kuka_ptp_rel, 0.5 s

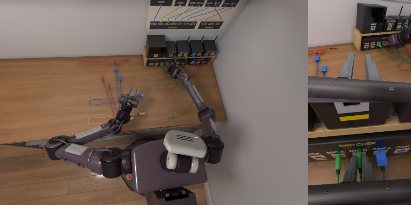R joints 43 25 -39 68 -26 -47 62, 745 -191 42, 70 1 -71, 1 -100 0, 10. L joints 42 65 -86 134 37 -37 46, 501 102 186, 91 -36 -21, -37 -93 0, 21. Torso joints 640. Base. Camera 83 142 1149, 31 -16 -94, -12 -98 12

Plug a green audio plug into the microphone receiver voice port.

R: PTP_REL {A1 0.04, A2 1.15, A3 -0.42, A4 2.00, A5 -1.57, A6 -0.70, A7 2.20}
R: GRIP(25.2)
L: PTP_REL {A1 -0.02, A2 -0.07, A3 -0.02, A4 -0.10, A5 0.00, A6 0.03, A7 0.00}
SET_base({forward -0.3, left 0.1, turn_left -0.03})
